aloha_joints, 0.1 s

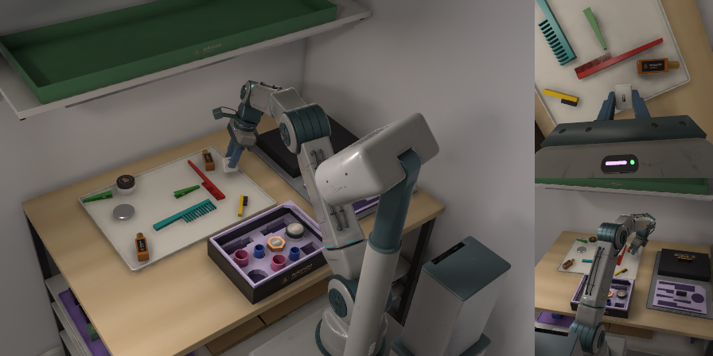R joints 9 42 -10 73 27 66 83, 678 -87 60, 11 29 -95, 94 -35 0, 29. Torso joints 355. Base. Camera -473 721 1145, 60 -49 -63, -61 -79 4
[0.149, 0.728, -0.174, 1.283, 0.474, 1.157, 1.447, 0.26, 0.355, 0.000, 0.000, 0.000]

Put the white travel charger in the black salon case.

[0.155, 0.572, -0.171, 1.501, 0.457, 1.119, 1.359, 0.00, 0.355, 0.000, 0.000, 0.000]
